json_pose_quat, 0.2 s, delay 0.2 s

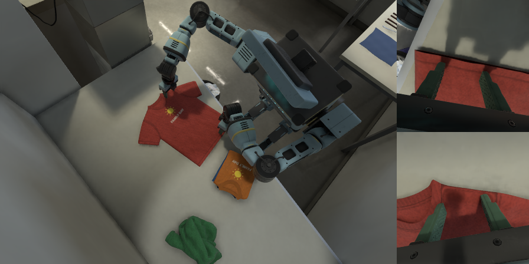R 493 -426 20, 0 -1 -100, -94 -35 1, 56. L 351 -67 24, 0 -1 -100, 94 35 -1, 56. Base. Camera 817 219 1117, -28 -29 -92, -83 55 8
{"right": {"position": [0.493, -0.426, 0.020], "rotation": [0.006, 0.822, -0.569, 0.001], "gripper": 0.056}, "left": {"position": [0.351, -0.067, 0.024], "rotation": [0.002, 0.571, 0.821, -0.006], "gripper": 0.056}, "base": [0.000, 0.000, 0.000]}

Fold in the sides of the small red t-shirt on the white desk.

{"right": {"position": [0.492, -0.424, 0.009], "rotation": [0.005, 0.822, -0.569, 0.002], "gripper": 0.053}, "left": {"position": [0.350, -0.066, 0.012], "gripper": 0.053}}
